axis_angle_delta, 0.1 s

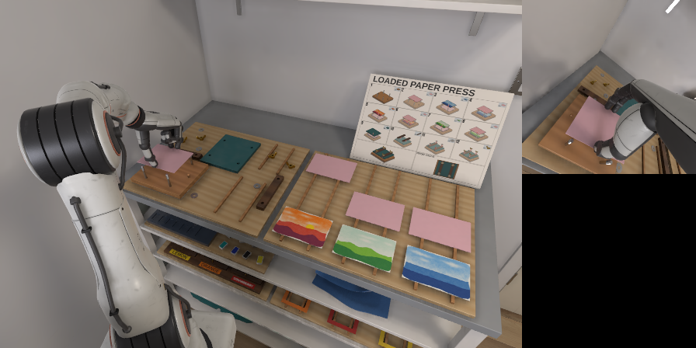R 635 196 120, 1 0 -100, 94 -34 1, 83, tips 20 14 177, 34 116 178, 9 120 178, -14 60 79, -31 59 72. Base. Camera -159 -250 742, 75 12 -66, 11 -99 -5

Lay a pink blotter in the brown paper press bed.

position: 0.2 0.0 -0.9; rotation: 0.03 0.62 -0.78 1.0; gripper: 6.8; thumb: 0.2 2.4 -0.2; index: -0.1 -1.0 -0.1; middle: 0.0 -1.0 -0.1; ring: -0.1 0.0 0.0; little: 0.1 0.0 0.0
